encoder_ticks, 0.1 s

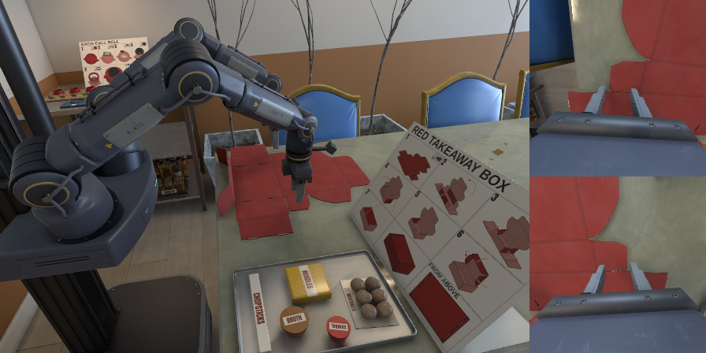R joints -13 65 0 65 -18 56 23, 593 -45 54, -1 8 -100, 2 -100 -8, 45. L joints 19 54 12 69 -30 58 6, 584 298 53, 0 -8 -100, 2 -100 8, 45. Torso joints 494. Base. Camera 421 -770 571, 9 85 -52, 99 -14 -5
1895,2784,2047,2784,1844,2682,2309,45,2259,2662,2187,2837,1710,2705,2114,45,494,0,0,2048

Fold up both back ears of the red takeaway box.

1896,2785,2047,2785,1843,2681,2307,45,2259,2662,2187,2838,1709,2704,2113,45,494,0,0,2048
